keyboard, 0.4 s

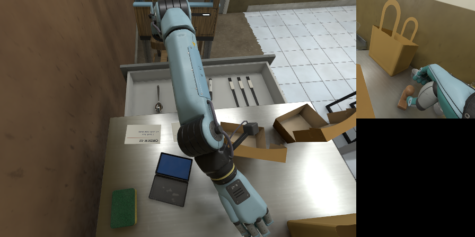R 177 467 4, 37 91 -19, 40 -34 -85, 47, tips 15 16 124, 21 78 126, 4 78 125, -12 78 122, -28 85 109. Camera 702, -1 88 48, 100 1 0

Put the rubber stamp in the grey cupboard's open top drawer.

> d5 f14 s2 x13 thumb 0 4 0 index 0 -7 0 middle 0 -6 0 ring 0 -6 0 little 0 -7 0
